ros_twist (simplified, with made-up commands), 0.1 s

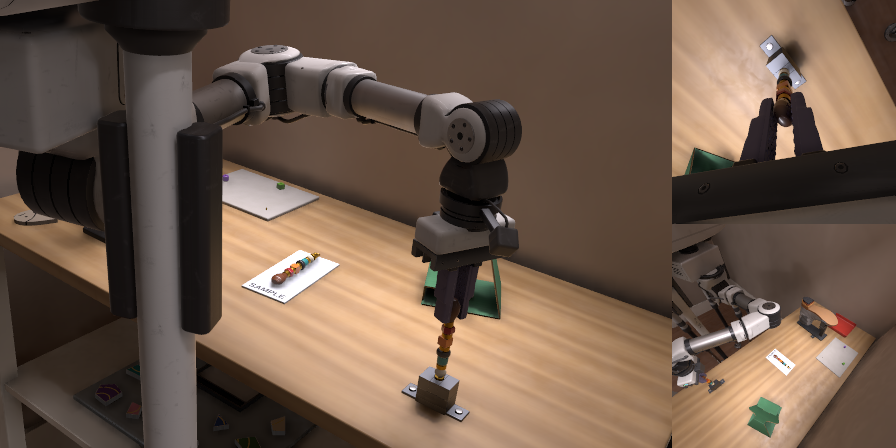R 406 -379 142, 0 -1 -100, -70 72 -1, 15. Base. Camera -351 -400 572, 89 20 -41, 26 -96 9

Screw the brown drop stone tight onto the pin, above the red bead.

twist: {linear: {x: 0.000, y: 0.000, z: 0.000}, angular: {x: 0.02, y: 0.00, z: -2.09}}
gripper: {position: 0.000}
cmd_vel: {linear: {x: 0.000, y: 0.000}, angular: {z: 0.00}}
